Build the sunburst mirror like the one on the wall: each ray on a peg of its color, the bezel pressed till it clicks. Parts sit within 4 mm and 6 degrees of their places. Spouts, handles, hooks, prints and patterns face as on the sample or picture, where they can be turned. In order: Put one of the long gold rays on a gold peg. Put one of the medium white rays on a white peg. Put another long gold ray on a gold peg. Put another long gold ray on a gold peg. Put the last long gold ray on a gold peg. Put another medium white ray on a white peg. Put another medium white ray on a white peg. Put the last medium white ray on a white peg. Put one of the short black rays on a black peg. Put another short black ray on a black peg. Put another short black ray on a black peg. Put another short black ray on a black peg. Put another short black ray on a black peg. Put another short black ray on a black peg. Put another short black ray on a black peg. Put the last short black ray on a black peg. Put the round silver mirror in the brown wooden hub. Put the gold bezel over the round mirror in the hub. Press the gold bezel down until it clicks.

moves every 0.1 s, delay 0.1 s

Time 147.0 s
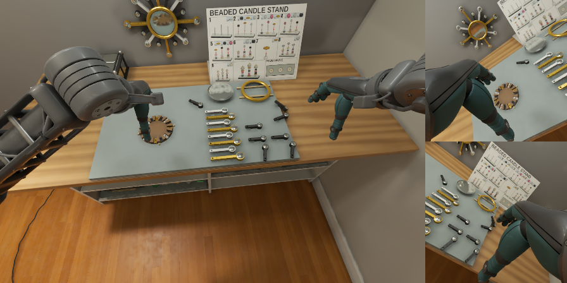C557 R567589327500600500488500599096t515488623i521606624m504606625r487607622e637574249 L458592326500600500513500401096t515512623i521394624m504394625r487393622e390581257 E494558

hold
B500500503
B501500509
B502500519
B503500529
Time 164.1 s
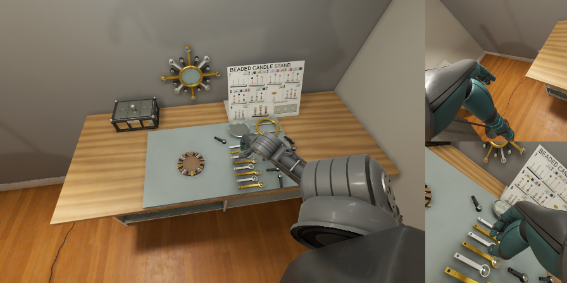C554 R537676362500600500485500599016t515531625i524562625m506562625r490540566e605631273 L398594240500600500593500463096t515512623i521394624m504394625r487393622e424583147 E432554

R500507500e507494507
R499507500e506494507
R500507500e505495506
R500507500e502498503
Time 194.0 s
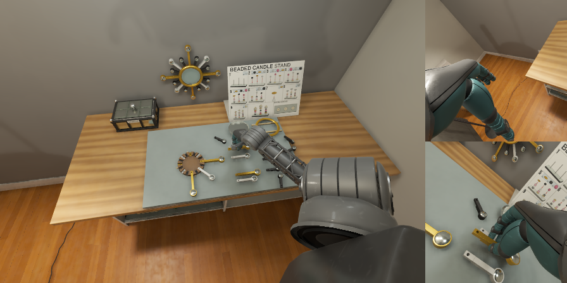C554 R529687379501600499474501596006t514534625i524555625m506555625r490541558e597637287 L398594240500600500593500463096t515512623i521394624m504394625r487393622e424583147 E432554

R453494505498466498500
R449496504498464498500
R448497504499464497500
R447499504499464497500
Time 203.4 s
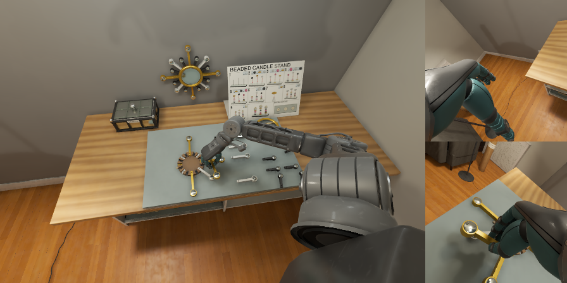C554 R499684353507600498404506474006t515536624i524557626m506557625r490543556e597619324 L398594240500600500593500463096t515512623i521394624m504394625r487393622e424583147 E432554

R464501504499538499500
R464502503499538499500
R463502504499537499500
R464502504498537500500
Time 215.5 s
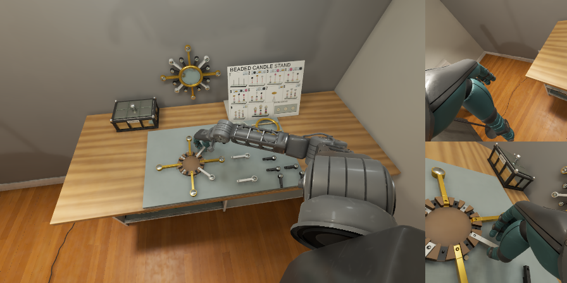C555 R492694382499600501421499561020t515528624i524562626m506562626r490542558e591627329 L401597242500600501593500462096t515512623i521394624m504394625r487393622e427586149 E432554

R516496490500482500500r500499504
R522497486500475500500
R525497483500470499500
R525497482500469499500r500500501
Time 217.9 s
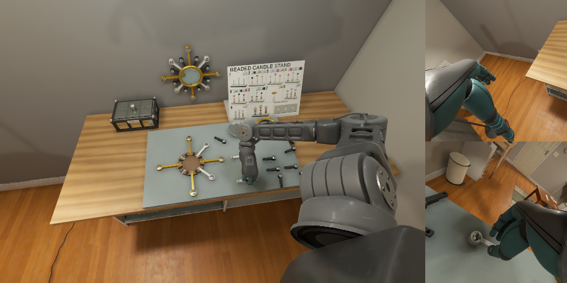C555 R544694342499600500512500401016t515531624i524563626m506562626r490540566e608606331 L401597242500600500593500462096t515512623i521394624m504394625r487393622e427586149 E432554

hold
R500504499500498500500
R500508499500496500500
R499511499
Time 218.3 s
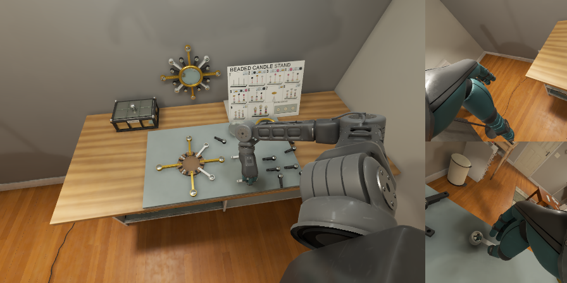C555 R544695341500600500514500401016t515531624i524563626m506562626r490540566e607606332 L401597242500600500593500462096t515512623i521394624m504394625r487393622e427586149 E432554

R499510499
R500509500
R500506500t500505500i500494500m500494500
R500503500
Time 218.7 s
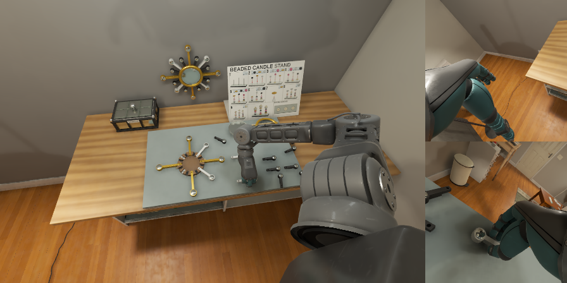C555 R544699341500600500515500401016t515531624i524562626m506562626r490540566e605607333 L401597242500600500593500462096t515512623i521394624m504394625r487393622e427586149 E432554

Rt500505500i500493500m500494500
Ri500493499m500494499
Rt500503499i499497499m500498499
Rt501508497i499497498m499497498r500501498
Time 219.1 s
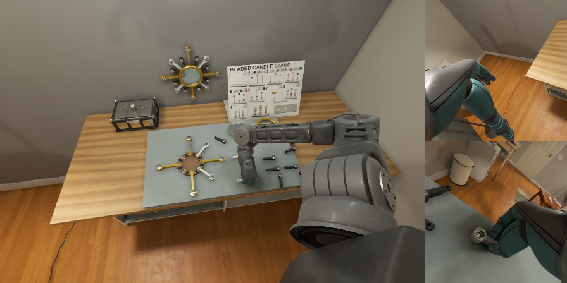C555 R544699341500600500515500401007t515534625i525555626m507556626r490540566e605608333 L401597242500600500593500462096t515512623i521394624m504394625r487393622e427586149 E432554

Rt501511496i499497498r500500497
R500495500i499495498m500495498r500500497
R500490500t501509498m500495498r500500497
R500484500r500500497
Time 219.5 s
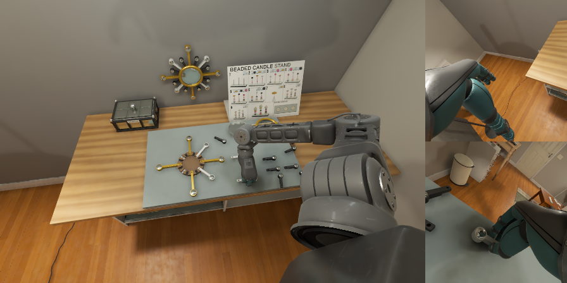C555 R544698341500600500515500401006t515536624i524556626m507557626r490540563e605607333 L401597242500600500593500462096t515512623i521394624m504394625r487393622e427586149 E432554

R499481501r500500497
R497485502500504500500
R493491503500510500500r500501497
R487495505500518500500
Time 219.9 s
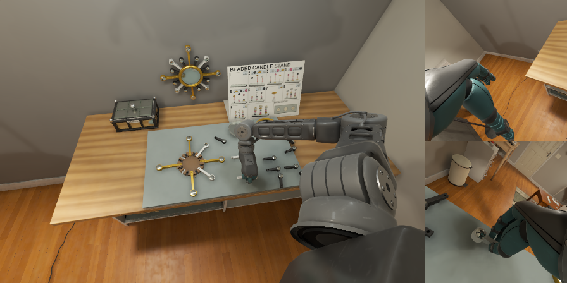C555 R543692342500600500512500401006t515535625i524556625m506556626r490540559e607605332 L401597242500600501593500462096t515512623i521394624m504394625r487393622e427586149 E432554

R481496508501526499500
R476497511501532499500r500501498
R473497512500536499500e501512490
R472497511500537500500e502511489
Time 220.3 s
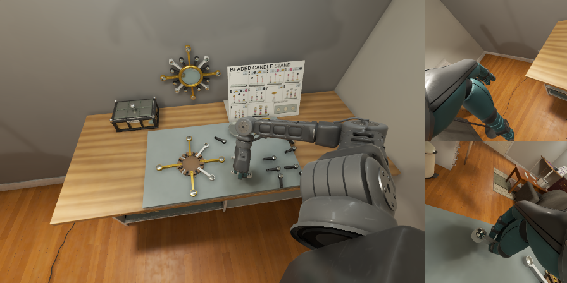C555 R535690345501600501475501403006t515535625i524556625m506556626r490542556e608609329 L401597242500600500593500462096t515512623i521394624m504394625r487393622e427586149 E432554

R472496512500537499500
R473497512500537499500
R472497512500537499500
R473498511500538499500
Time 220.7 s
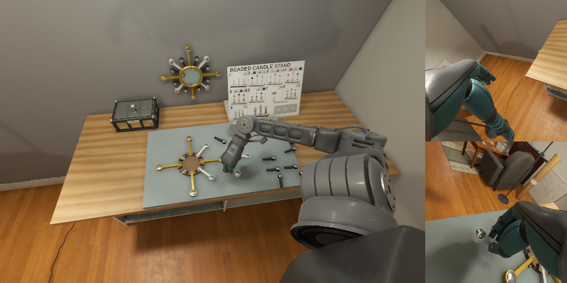C554 R520685348503600500430502429006t515535625i524556625m506556626r490542556e604611323 L398594240500600500593500463096t515512623i521394624m504394625r487393622e424583147 E432554

R473497511500538499500
R473498512500537499500
R472498512500537499500
R472499512500537500500
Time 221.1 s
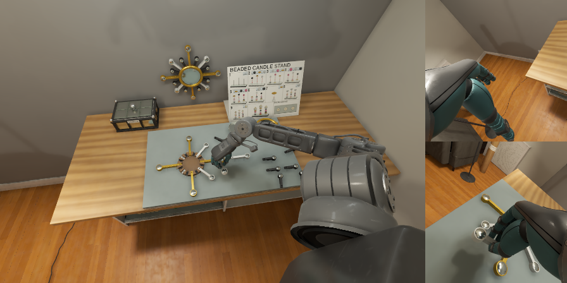C554 R509685353504600498404504473006t515535625i524556625m506556626r490542556e604615319 L398594240500600500593500463096t515512623i521394624m504394625r487393622e424583147 E432554

R473499511499538500500
R472499511499538500500
R472500511499537500500
R472501511499537500500
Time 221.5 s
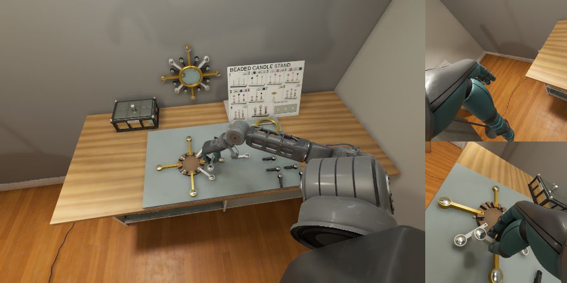C554 R498684358503600495403504525006t515535625i524556625m506556626r490542556e600622316 L398594240500600500593500463096t515512623i521394624m504394625r487393622e424583147 E432554

R473501511499538499500
R472501512499538499500
R472501512499537500500
R473502512499537500500
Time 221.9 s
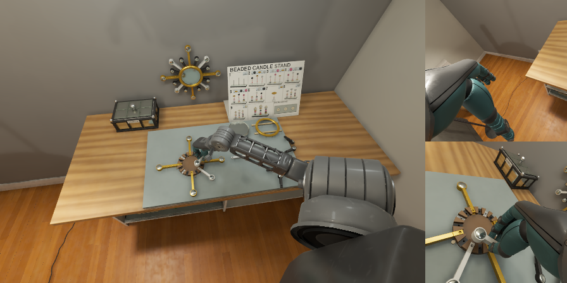C554 R487685363500600493429506570006t515535625i524556625m506556626r490542556e587636309 L398594240500600500593500463096t515512623i521394624m504394625r487393622e424583147 E432554

R473503511499537500500
R472503512499538500500
R472504512499538500500e442514491
R473504512499537500500
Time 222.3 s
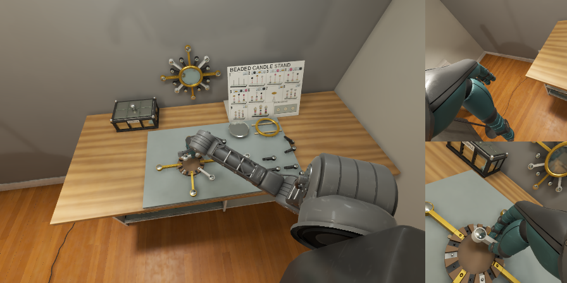C554 R476686367495600492474507596006t515535625i524556625m506556626r490542556e566647302 L398594240500600500593500463096t515512623i521394624m504394625r487393622e424583147 E432554

R474504512499537500500
R473504511499537500500e443496503
R473505510499537500500e448489512
R477504511500533500500e457485519
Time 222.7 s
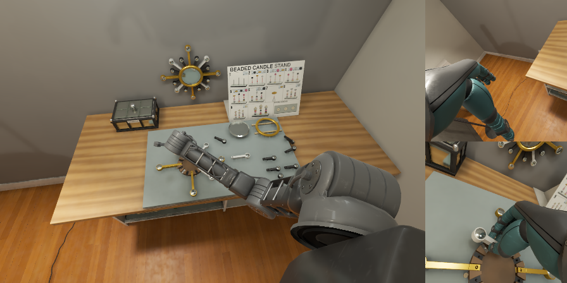C554 R465688372491599494525508596006t515535625i524556625m506556626r490542556e542648301 L398594240500600500593500463096t515512623i521394624m504394625r487393622e424583147 E432554

R480504509500528500500e463485515
R486504507500520500500
R491504504500513501500
R496503501500506501500
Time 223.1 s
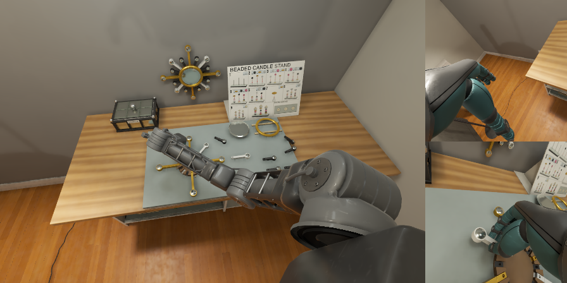C555 R461693377489599497558509581006t515535625i524556625m506556626r490542556e530646308 L401597242500600500593500462096t515512623i521394624m504394625r487393622e428587149 E432554

R499502500500502500500
hold
Rt502510497r500501500
R501500500
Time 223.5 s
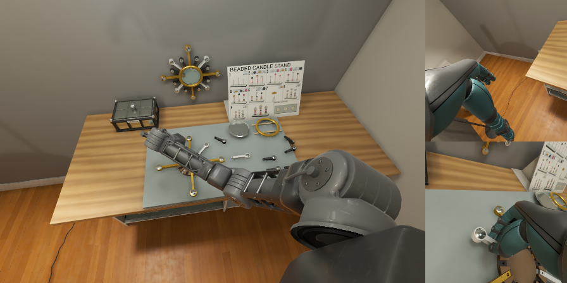C555 R461694377489599498560509579006t515535625i524556625m506556626r490542556e527645308 L401597242500600500593500462096t515512623i521394624m504394625r487393622e427586149 E432554

R501503501498500500500
R500507502496500499500
R499509502495499498500
R499507501
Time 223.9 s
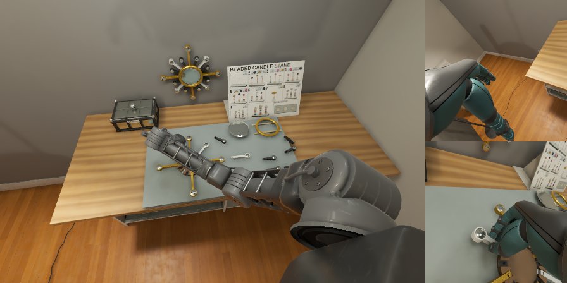C555 R461696378490599494560511579006t515535624i524556626m506556626r490543556e526645308 L401597242500600500593500462096t515512623i521394624m504394625r487393622e427586149 E432554

R501505501499500500500
R502503502
R501503502501500499500
R499503500504500495500
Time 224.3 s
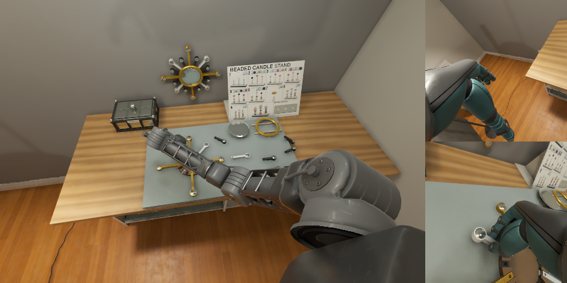C555 R461698378490599492560512579006t515535624i524556626m506556626r490543556e525644309 L401597242500600500593500462096t515512623i521394624m504394625r487393622e427586149 E432554

R497505498505500492500
R497507497505501490500
R497505499504500491500t500505498i499498499m500498499
R498503499502500495500t501500500i500501500m500499500
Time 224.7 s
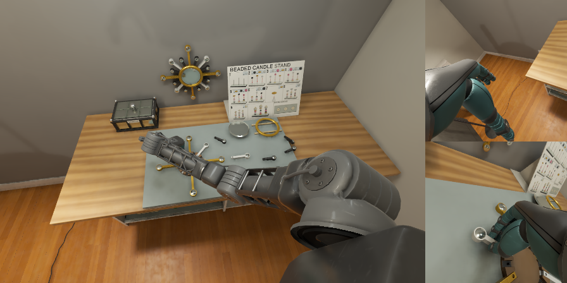C555 R461700378502600498561500579006t515535625i524556626m506556626r490543556e522642310 L401597242500600500593500462096t515512623i521394624m504394625r487393622e427586149 E432554

Rt500498500i500502500m500502500
Rt500496500i500504500m500504500
R500500500t500496500i500505500m500505500
Rt500498500m500504500r500499502
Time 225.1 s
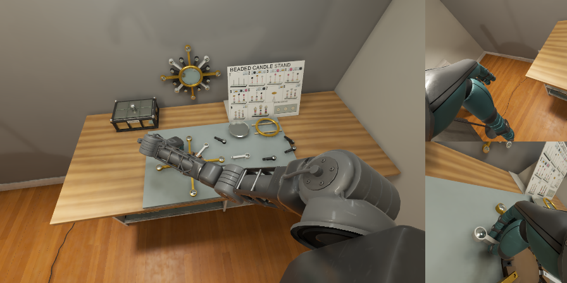C555 R461700378504600499561498579012t515532624i524560625m506559626r490543556e520641310 L401597242500600500593500462096t515512623i521394624m504394625r487393622e427586149 E432554

Rr500499505
Rr500497506
Rr500498506
Rr500499505
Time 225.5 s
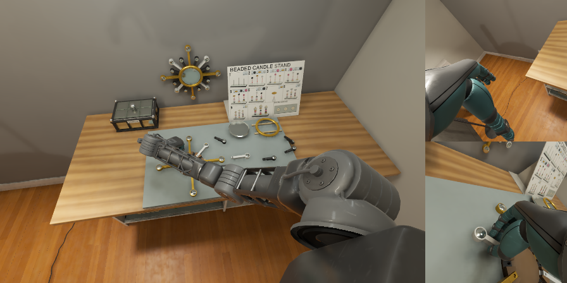C555 R461700378504600499561498579016t515531624i524563626m506562626r490541561e520641310 L401597242500600500593500462096t515512623i521394624m504394625r487393622e427586149 E432554

hold
Rr500500502
hold
R500499500
R500494500
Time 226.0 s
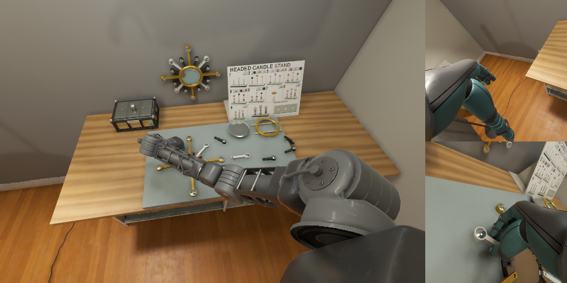C555 R461700378504600499561498579016t515531625i524563626m506562626r490540566e520641310 L401597242500600500593500462096t515512623i521394624m504394625r487393622e427586149 E432554

R501488500
R501483500
R501481500
R503486500500496500500
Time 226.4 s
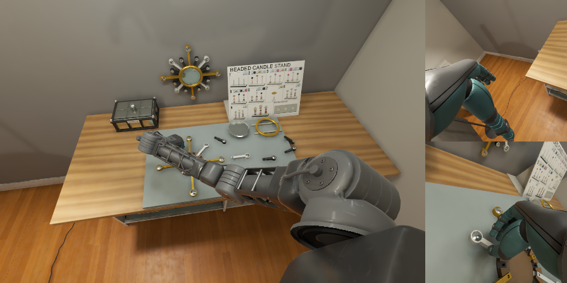C555 R461695378504600499561498579016t515531625i524563626m506562626r490540566e521642310 L401597242500600500593500462096t515512623i521394624m504394625r487393622e427586149 E432554

R507493500500490500500
R514498499500482500500
R519499498500475500500
R523499498500468500500e558514504
